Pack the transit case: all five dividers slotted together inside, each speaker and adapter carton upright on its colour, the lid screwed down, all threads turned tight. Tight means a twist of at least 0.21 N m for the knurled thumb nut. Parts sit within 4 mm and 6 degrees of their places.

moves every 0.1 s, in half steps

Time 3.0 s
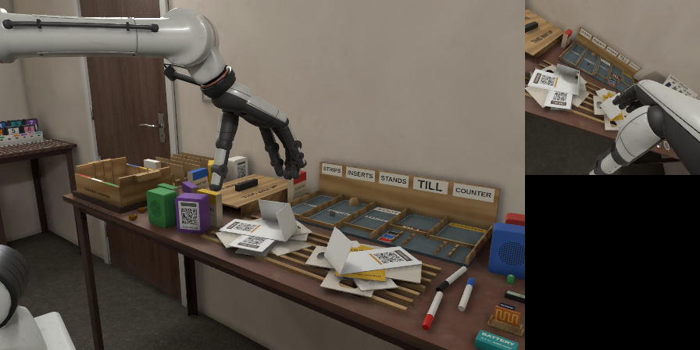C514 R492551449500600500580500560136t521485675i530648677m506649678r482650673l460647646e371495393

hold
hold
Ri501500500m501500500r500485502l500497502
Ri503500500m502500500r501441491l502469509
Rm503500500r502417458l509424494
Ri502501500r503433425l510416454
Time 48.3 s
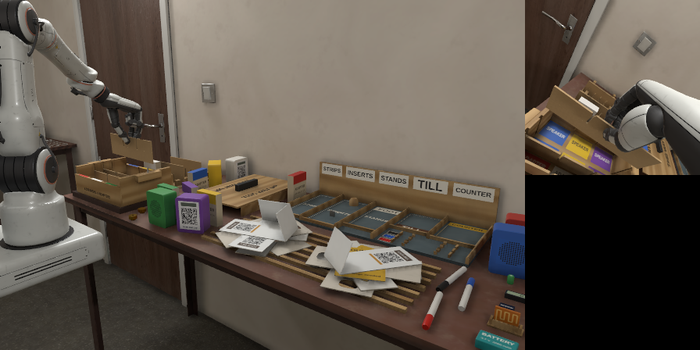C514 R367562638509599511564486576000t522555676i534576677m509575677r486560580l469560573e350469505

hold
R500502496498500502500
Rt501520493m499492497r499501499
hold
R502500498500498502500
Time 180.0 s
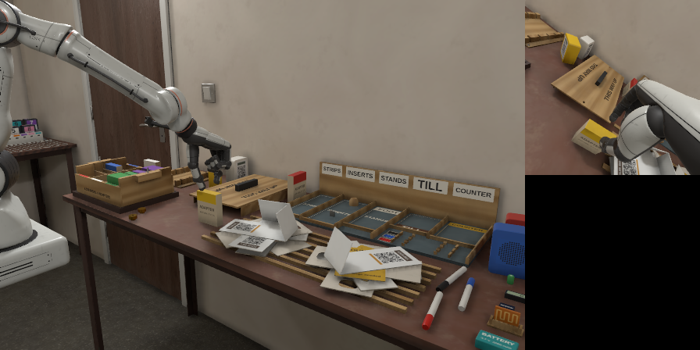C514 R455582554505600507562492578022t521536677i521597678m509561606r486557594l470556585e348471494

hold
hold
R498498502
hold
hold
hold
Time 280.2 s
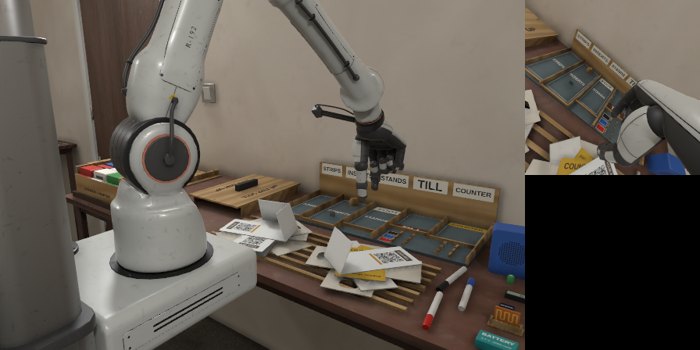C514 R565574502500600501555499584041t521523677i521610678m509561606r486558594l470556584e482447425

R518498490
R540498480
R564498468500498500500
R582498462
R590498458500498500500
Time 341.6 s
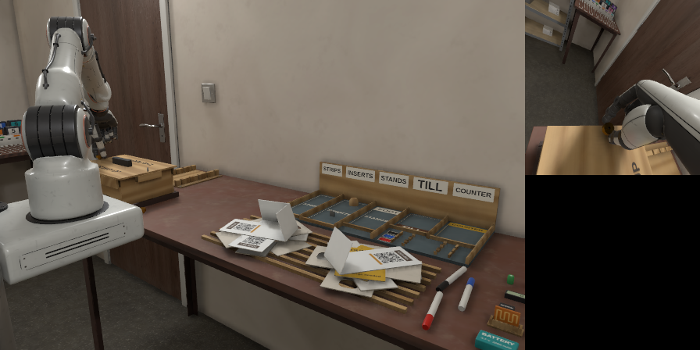C514 R329579657499600500466499594000t506553677i537584679m509564598r486559587l469558579e370475534

Rt511504499i494493497
Rt511505498i493493497
Rt511506498i492492497
Rt511507497i493491496
Rt510508497i494490496
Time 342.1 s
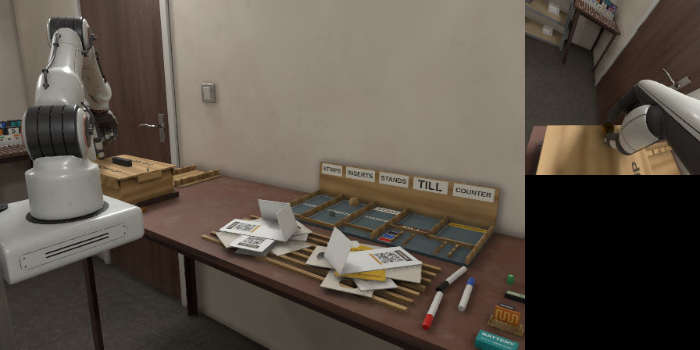C514 R329580657500600500466500594007t516547677i526588679m509564598r486559587l469558579e370475534

Rt509509497i497490497
Rt503499500i497500500
Rt501496500i499503500
Rt500496500i500504500
Rt496497500i505503500
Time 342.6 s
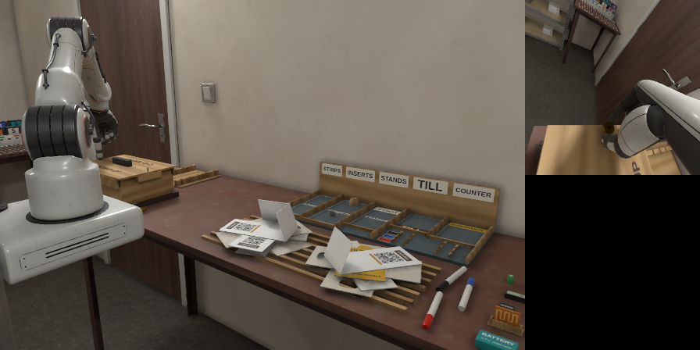C514 R329580657500600500466500594013t521543677i522591678m509564598r486559587l469558579e370475534

Rt489501500i511499500
Rt484506500i515494500
Rt485509500i513492500
Rt493509499i506492499
Rt502510499i499491498
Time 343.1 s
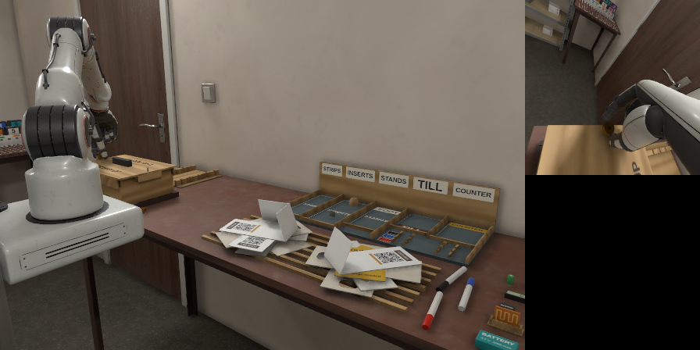C514 R329580657500600500466500594003t502550677i540584678m509564598r486559587l469558579e370475534

Rt508510499i495490498
Rt510506500i495492498
hold
Rt509504500i495494498
Rt509504499i494494497
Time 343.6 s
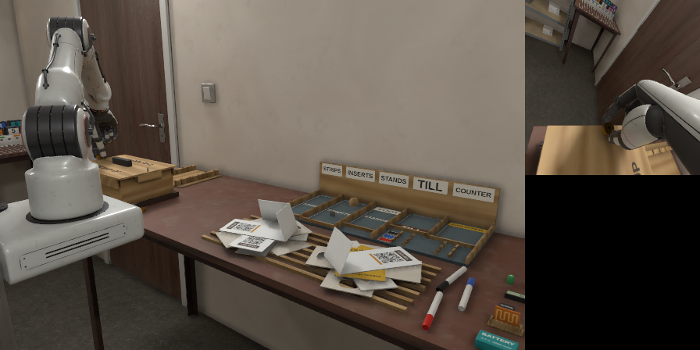C514 R329580657500600500466500594000t507553677i537583679m509564598r486559587l469558579e370475534

Rt511504498i493494497
Rt512505498i493493497
Rt513506498i493492497
Rt512508498i494491497
Rt510510497i495491497
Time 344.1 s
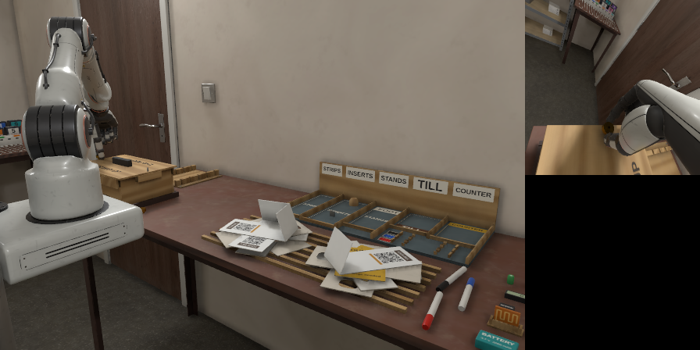C514 R329580657500600500466500594008t517546677i525588679m509564598r486559587l469558579e370475534

Rt505500499i496500499
Rt503498500i499502500
Rt502496500i500504500
Rt499497500i502503500
Rt492499500i508501500
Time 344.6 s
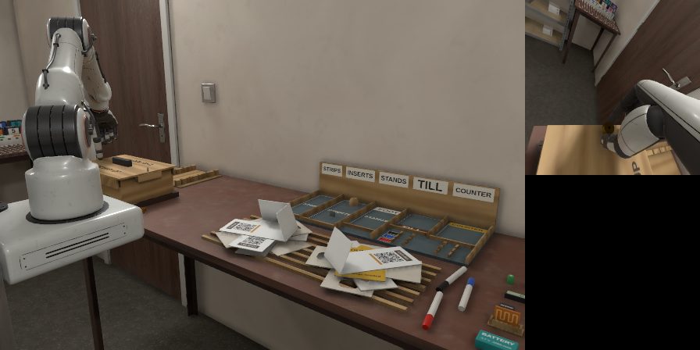C514 R329580656500600500466500594014t521542677i522592678m509564598r486559587l469558579e370475534

Rt485504500i514496500
Rt484508500i515492500
Rt490509499i509492499
Rt499509499i502492499
Rt506510499i496491498
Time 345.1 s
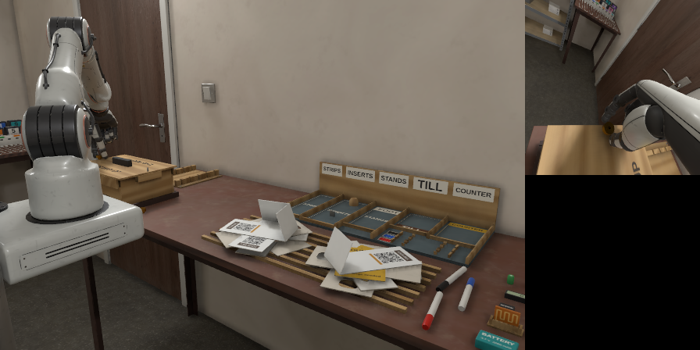C514 R329580657500600500466500594001t503551677i540584678m509564598r486559587l469558579e370475534

Rt508510499i494489497
Rt508506500i495492498
Rt509505500i495492498
Rt510504499i495493497
Rt511504499i494493497
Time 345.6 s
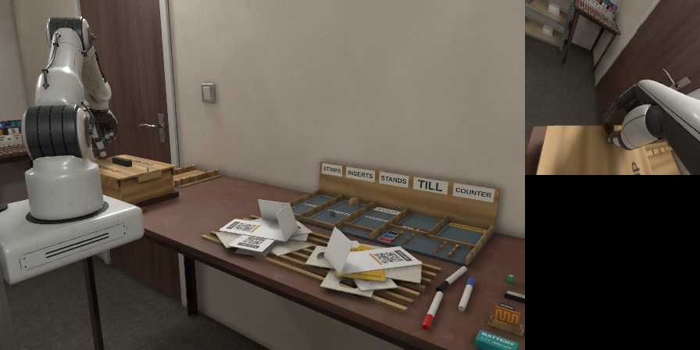C514 R329579657500600500466499594001t507552677i536585679m509564598r486559587l469558579e370475534

Rt512505498i493493497
Rt512506498i493492497
Rt511507497i493491496
Rt510509497i494490497
hold
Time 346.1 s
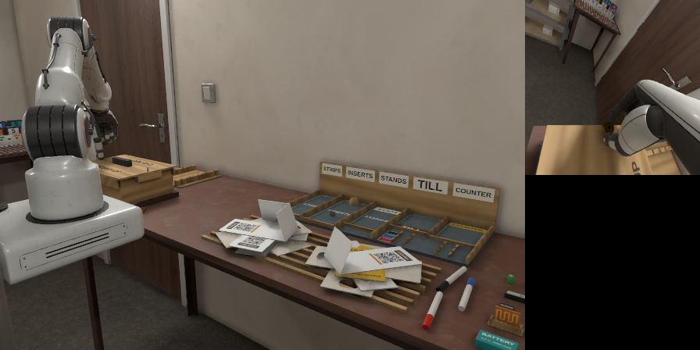C514 R329580657500600500466500594008t519546677i524588679m509564598r486559587l469558579e370475534

Rt503498500i498501500
Rt501496500i499504500
Rt500496500i501504500
Rt494498500i505502500
Rt487502500i512498500
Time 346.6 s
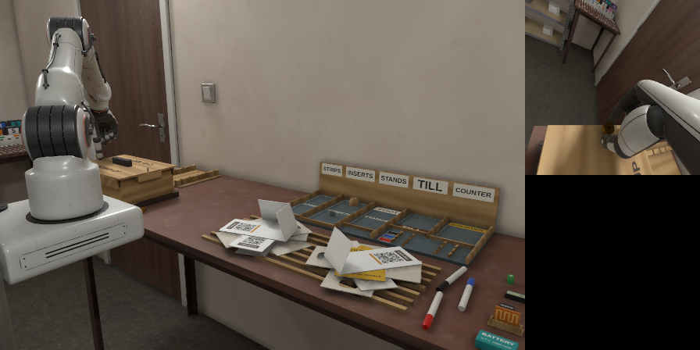C514 R329580656500600500466500594015t520542677i524592679m509564598r486559587l469558579e370475534

Rt483507500i515494500
Rt487508499i513492499
Rt496509499i505492499
Rt504509499i498491498
Rt508510500i494490498
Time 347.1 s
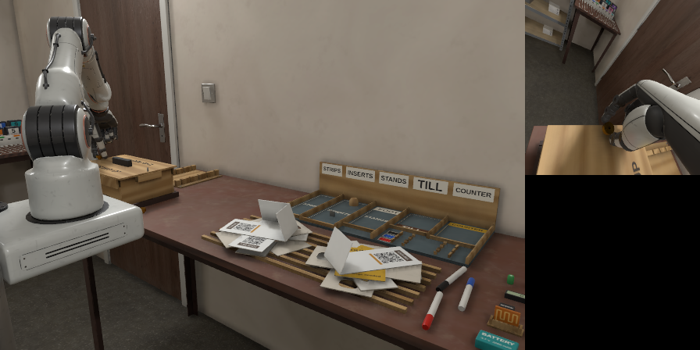C514 R329580657500600500466500594000t504553676i540582678m509564598r486559587l469558579e370475534

Rt509506500
Ri495493498
Rt509504499i495494497
Rt510504499i494494497
Rt511504498i494494497
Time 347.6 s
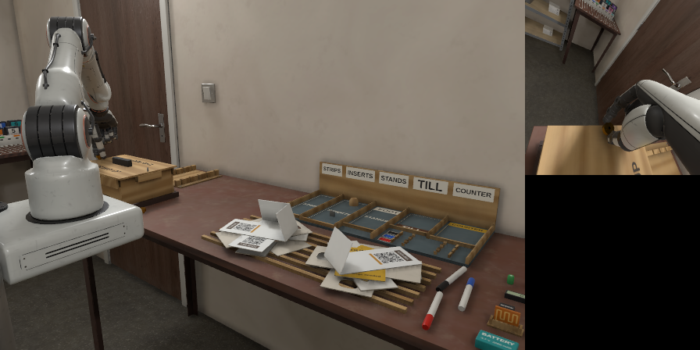C514 R329580657500600500466500594002t508551677i534584679m509564598r486559587l469558579e370475534

Rt512505498i493493497
Rt512507498i493492497
Rt511508497i493491497
Rt510510497
Rt504500500i497500500
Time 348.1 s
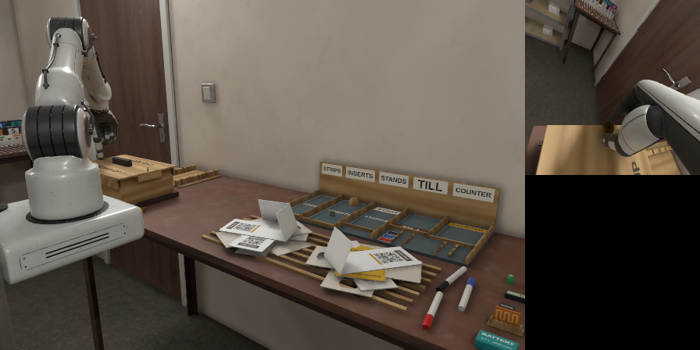C514 R329580657500600500466500594009t519545677i523588678m509564598r486559587l469558579e370475534

Rt502497500i499503500
Rt501496500i500504500
Rt498497499i503503499
Rt490501500i509500500
Rt484505500i514495500
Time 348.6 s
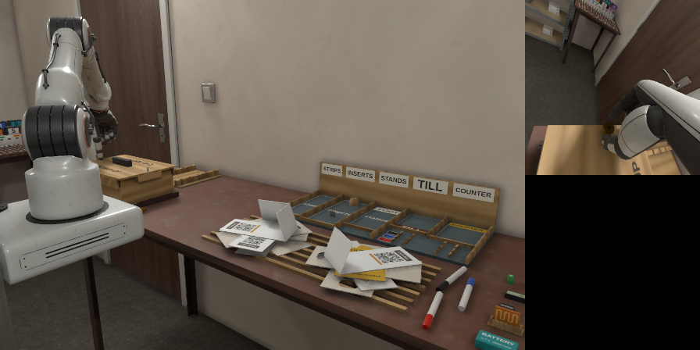C514 R329580656500600500466500594015t517542677i526592678m509564598r486559587l469558579e370475534

Rt485509500i515492500
Rt492509499i508492499
Rt501509499i501492499
Rt506510499i495490498
Rt508509499i494489497
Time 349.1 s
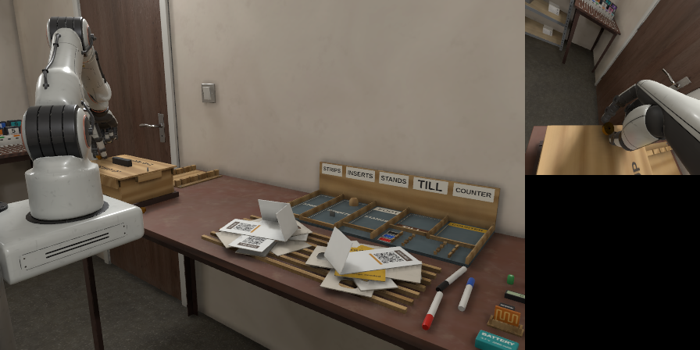C514 R329580657500600500466500594000t505553676i539582678m509564598r486559587l469558579e370475534

Rt508506500i495492498
Rt509505500i495493498
Rt510504499i494493497
Rt511504499i493493497
Rt512505498i493493497
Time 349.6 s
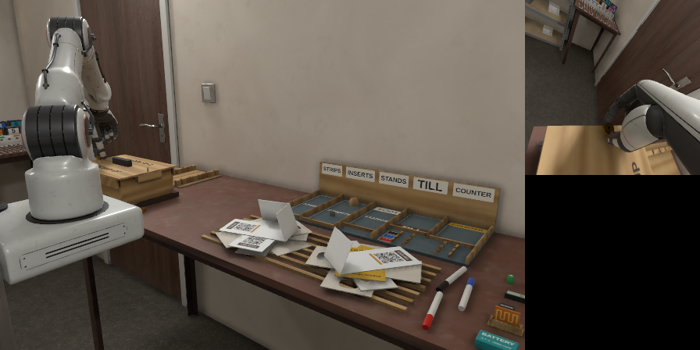C514 R329580657499600500466499594003t509550677i533586679m509564598r486559587l469558579e370475534

Rt512506498i493492497
Rt512508497i494491496
Rt510509497i495490497
hold
Rt502498500i498501500
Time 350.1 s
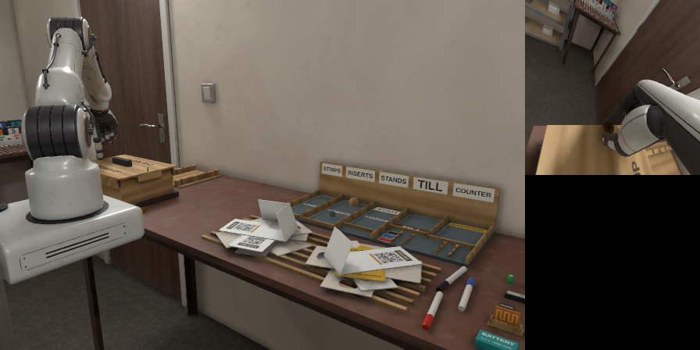C514 R329580657500600500466500594009t521546677i522588679m509564598r486559587l469558579e370475534

Rt500495500i499504500
Rt499496500i501504500
Rt493498500i507502500
R500498498t486503500i513497500
Rt483508500i515493500
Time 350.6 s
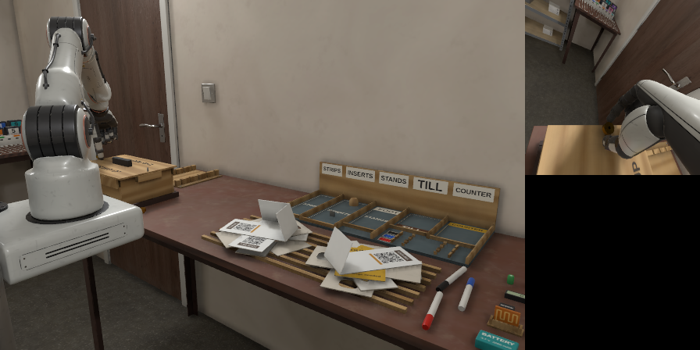C514 R329580657500600500466500594014t513542677i530591679m509564598r486559587l469558579e370475534

Rt489509499i511491499
Rt497509499i503492499
Rt505510499i497491498
Rt508510499i494490498
Rt508505500i495493498
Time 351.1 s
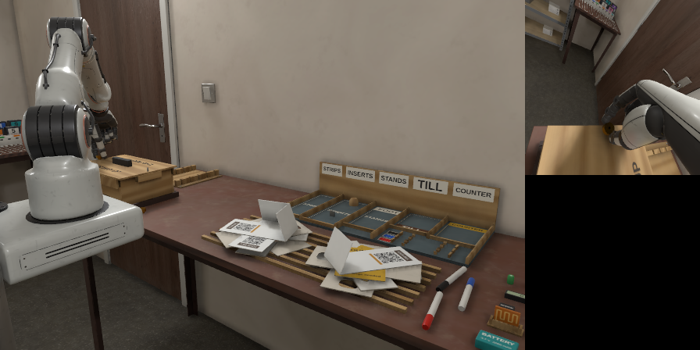C514 R328580657500600500466500594000t505554676i538581678m509564598r486559587l469558579e370475534

Rt509504500
Rt509504499i495494497
Rt510504499i494494497
Rt511505498i493494497
Rt512506498i493493497
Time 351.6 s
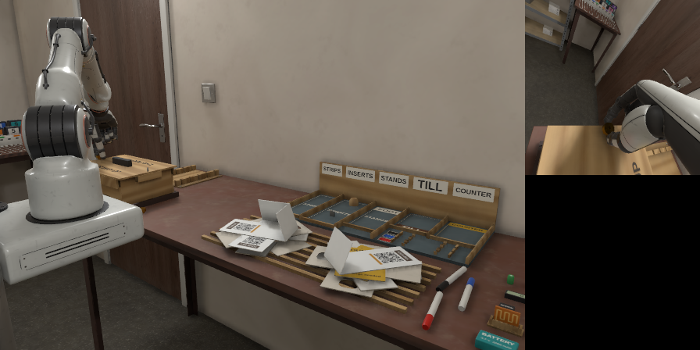C514 R328580657500600500466500594004t510549677i532586679m509564598r486559587l469558579e370475534

Rt512507497i493492497
Rt512509497i495491497
Ri497491497
Rt504500500i497501500
Rt502497500i499504500
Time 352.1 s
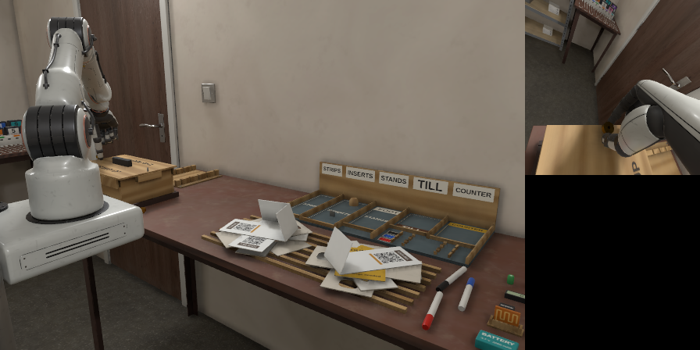C514 R329580657500600500466500594010t520545677i522588678m509564598r486559587l469558579e370475534

Rt501496500i500504500
Rt497498500i505503500
Rt489501500i511499500
Rt484506500i515494500
Rt485509500i513492500
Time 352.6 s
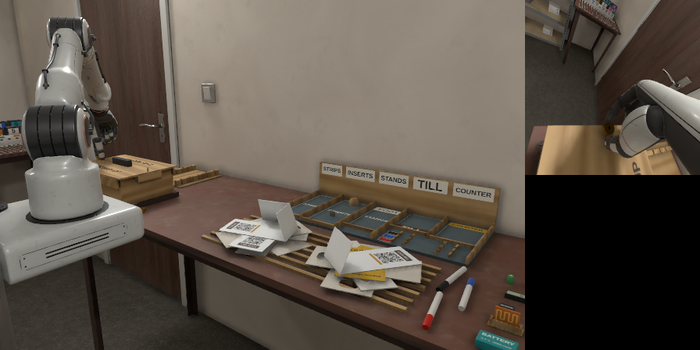C514 R328580657500600500466500594012t510544677i534590679m509564598r486559587l469558579e370475534

Rt493509499i506492499
Rt502510499i499491498
Rt508510499i495490498
Rt509506500i494492498
Rt509505500
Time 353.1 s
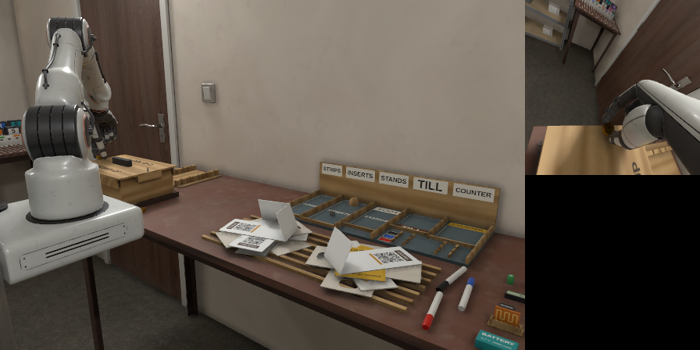C514 R328580657500600500466500594000t505553677i538582679m509564598r486559587l469558579e370475534

Rt509505499i495493497
Rt511505499i495493497
Rt512505498i494493497
R502498496t512506498i493493497
Rt512507498i493492497
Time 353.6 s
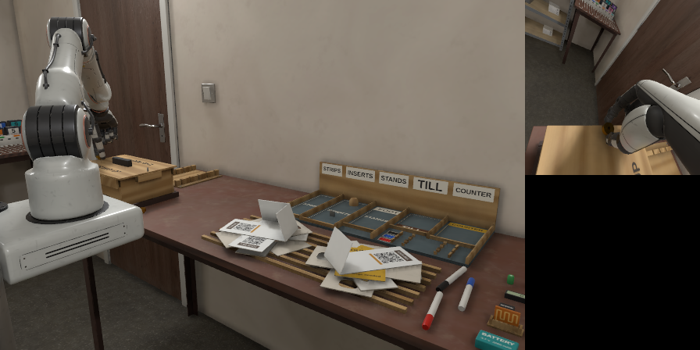C514 R329580657500600500466500594006t512548677i531587679m509564598r486559587l469558579e370475534

Rt511508498i493491497
Rt509509497i495490497
Rt504499499i496500499
Rt502497499i499502499
Rt501496500i500504500
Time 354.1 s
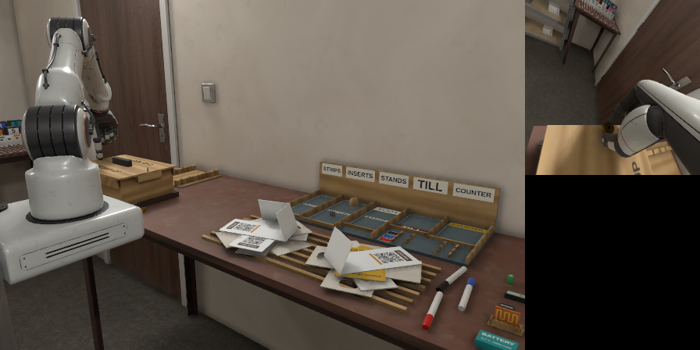C514 R329580657500600500466500594011t521544677i522590678m509564598r486559587l469558579e370475534

Rt498497500i502503500
Rt491499500i508501500
Rt485504500i514496500
Rt484508500i515492500
Rt490509500i509492500
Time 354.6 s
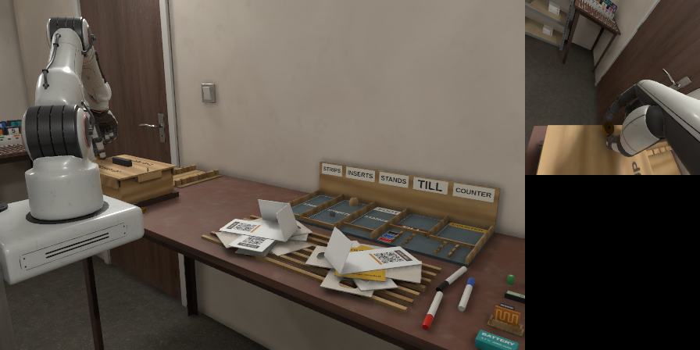C514 R329580657500600500466500594009t506545677i537588678m509564598r486559587l469558579e370475534

Rt499509499i502492499
Rt506510499i496490498
Rt508510499i494490498
Rt508505500i495493498
Rt508504500i495494498
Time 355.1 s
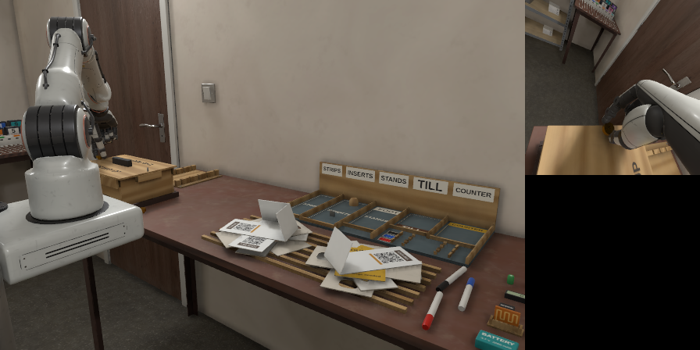C514 R328580657500600500466500594000t506554677i537582679m509564598r486559587l469558579e370475534

Rt509504499i495494497
Rt510504498i494494497
Rt511505498i493493497
Rt512506498i493493497
Rt512507498i494492497
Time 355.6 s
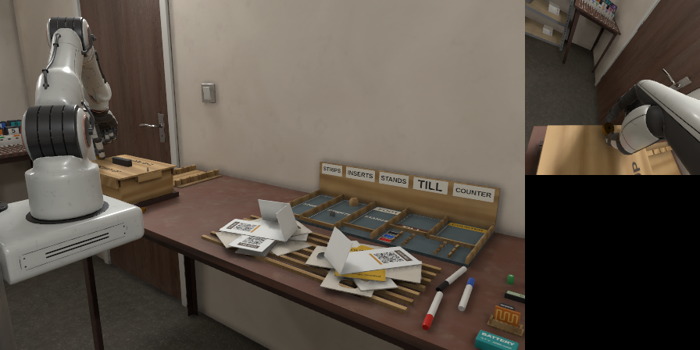C514 R329580657500600500466500594006t513548677i529587679m509564598r486559587l469558579e370475534

Rt511509497i495491497
Rt509510497
Rt503499500i497501500
Rt502496500i499504500
Rt500496500i500504500
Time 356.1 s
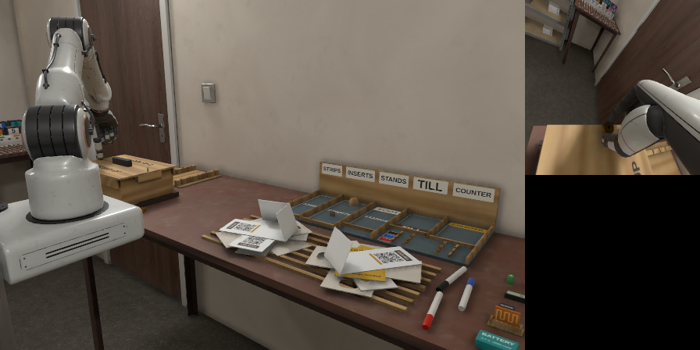C514 R329580657500600500466500594012t520544677i522590679m509564598r486559587l469558579e370475534

Rt495498499i505502499
Rt488502500i512498500
Rt484507500i516494500
Rt487509500i513492500
Rt495509499i505492499
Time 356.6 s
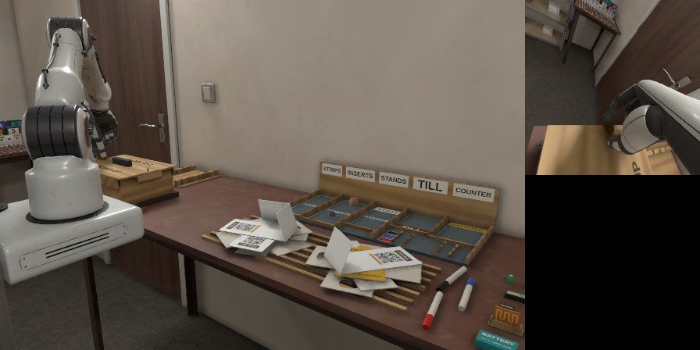C514 R329580657500600500466500594006t504547677i539586678m509564598r486559587l469558579e370475534

Rt503510499i497491498
Rt508510499i494490498
Rt509506500
Ri495492498
Rt509505499i495493497
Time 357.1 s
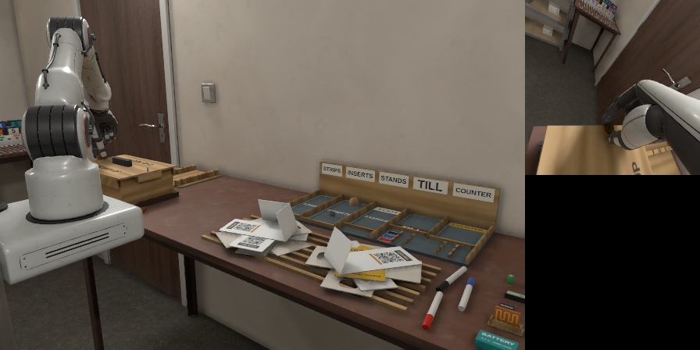C514 R329580657500600500466500594000t506553677i537583679m509564598r486559587l469558579e370475534

Rt511505499i494493497
Rt512505498i493493497
Rt513506498i493493497
Rt512507498i493492497
Rt511508497i494491496
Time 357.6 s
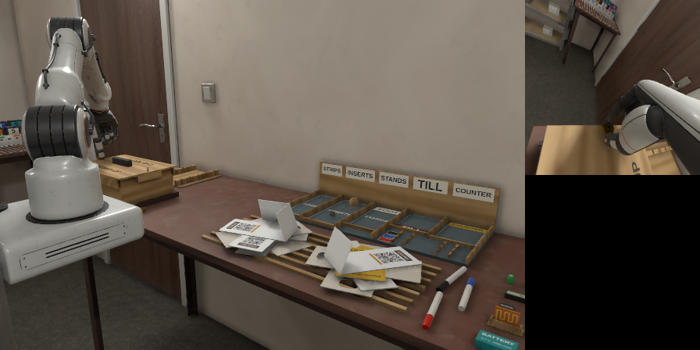C514 R329580657499600500466499594007t515547677i528588679m509564598r486559587l469558579e370475534

Rt509509497i495490497
Rt503499499i496500499
Rt501497500i499503500
Rt500496500i500504500
Rt497497500i503503500
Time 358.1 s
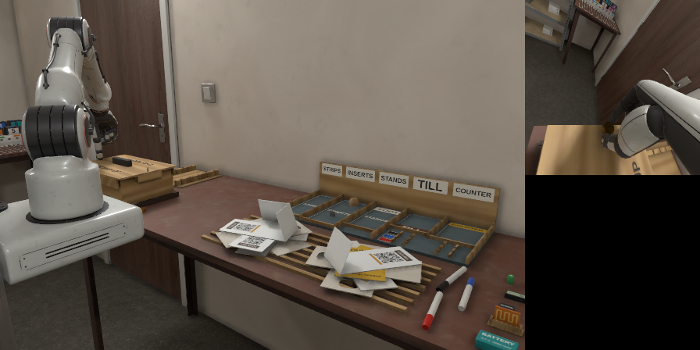C514 R329580657500600500466500594013t521543677i522591678m509564598r486559587l469558579e370475534

Rt490500500i509500500
R500498498t485505500i515495500
Rt485508500i515492500
Rt492509500i508492500
Rt500509500i500491499
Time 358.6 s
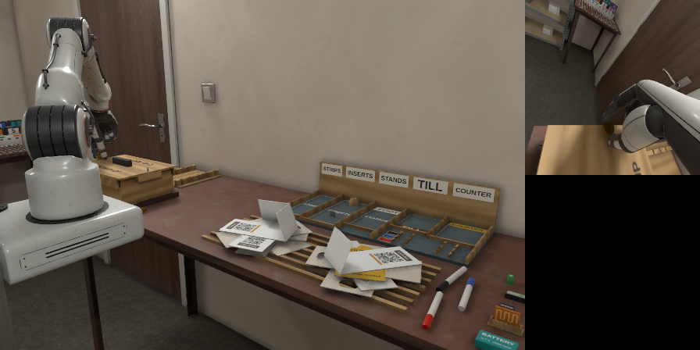C514 R329580657500600500466500594004t503549677i540585679m509564598r486559587l469558579e370476534

Rt507510499i495490498
Rt508510498i494490497
Rt508505500i495493498
Rt509504500i496494498
Rt510504499i495494497
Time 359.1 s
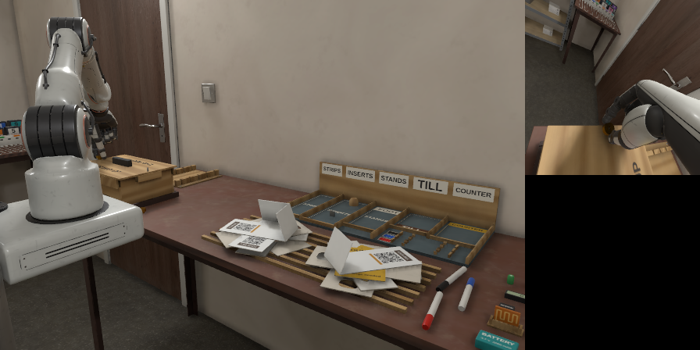C514 R328580657500600500466500594000t507553677i536582679m509564598r486559587l469558579e370475534

Rt511504498i494494497
Rt512505498i493494497
Rt512506498i493493497
Rt511508497i493492497
Rt510509497i494491497
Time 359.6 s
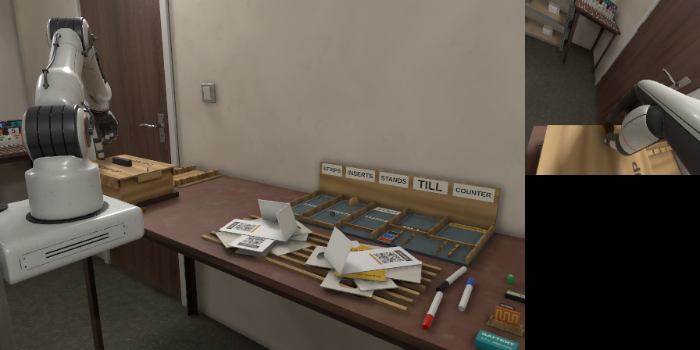C514 R329580657500600500466500594008t516546677i526588679m509564598r486559587l469558579e370476534

Rt509510497
Rt503499500i498502500
Rt501496500i500505500
Rt499497500i501504500
Rt493499500i507502500
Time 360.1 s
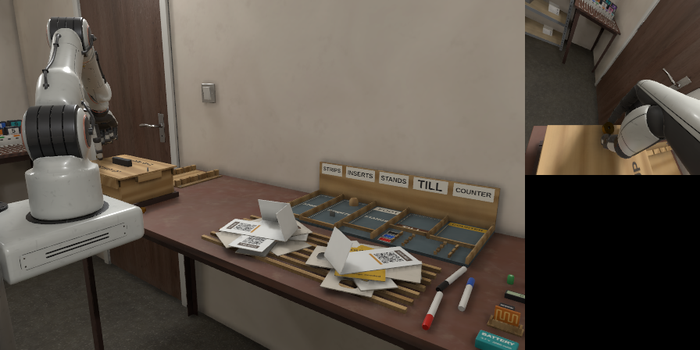C514 R329580657500600500466500594014t521542677i522592678m509564598r486559587l469558579e370475534

Rt487503500i513497500
Rt484508500i516493500
Rt489509499i511492499
Rt497509499i503492499
Rt505510499i497491498
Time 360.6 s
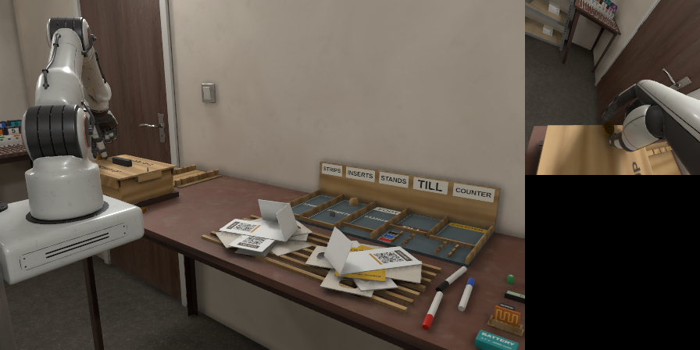C514 R329580657500600500466500594001t503551677i540583678m509564598r486559587l469558579e370476534

Rt508510499i494490498
Rt509506500i495492498
Ri495493498
Rt510505499i495493497
Rt511505498i494493497
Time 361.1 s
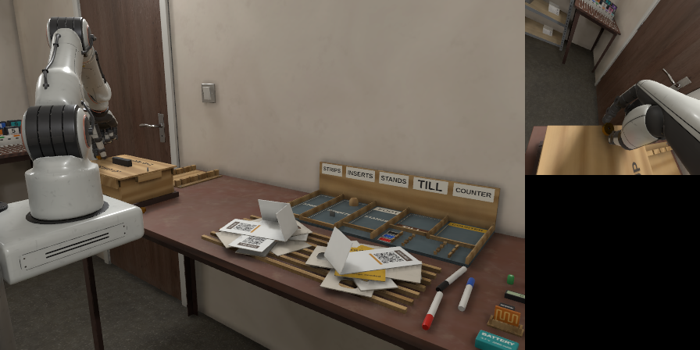C514 R328580657500600500466500594001t506552677i536584679m509564598r486559587l469558579e370475534

Rt512505498i493493497
Rt512506498i493492497
Rt512508498i493492497
Rt511509497i495491497
Rt509510497i496490497
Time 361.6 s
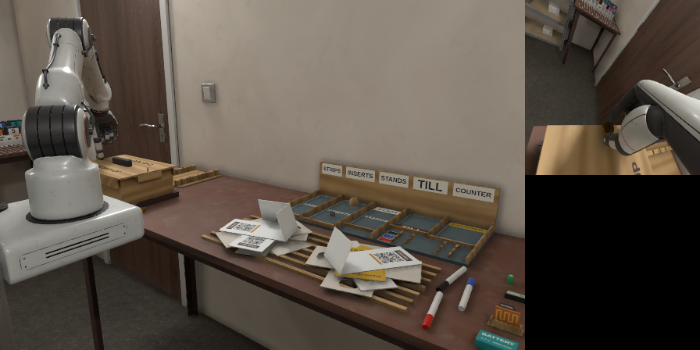C514 R329580657500600500466500594008t518546677i525588679m509564598r486559587l469558579e370475534

Rt503499499i497500499
Rt501496500i499504500
Rt500496500i500504500
Rt496498500i504503500
Rt489501500i511499500
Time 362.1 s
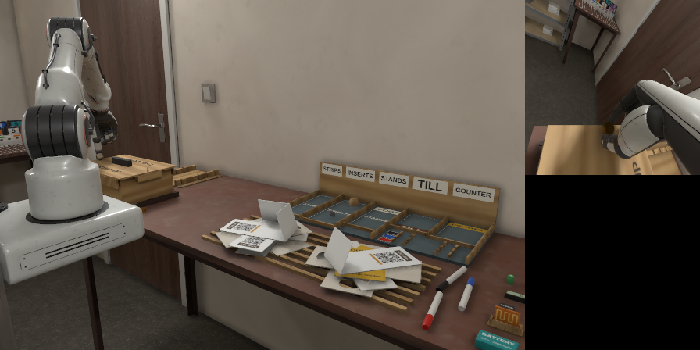C514 R329580657500600500466500594015t520542677i523592678m509564598r486559587l469558579e370475534

Rt484506500i515494500
Rt485509500i513492500
Rt493509499i506492499
Rt502509499i499491498
Rt508510499i495490498
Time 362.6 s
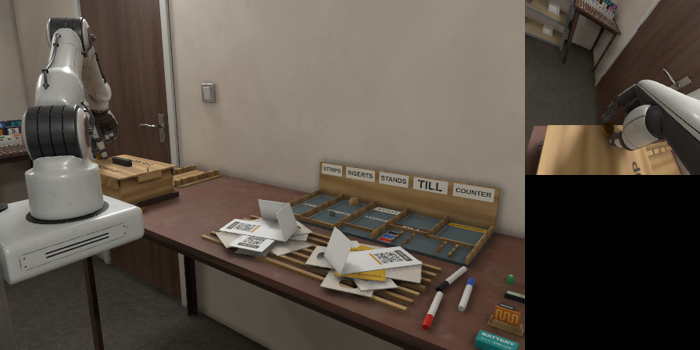C514 R329580657500600500466500594000t503553676i539582678m509564598r486559587l469558579e370476534

Rt509506500
Rt508505500i496493498
Rt509504500i496494498
Rt509504499i494494497
Rt511504498i493494497
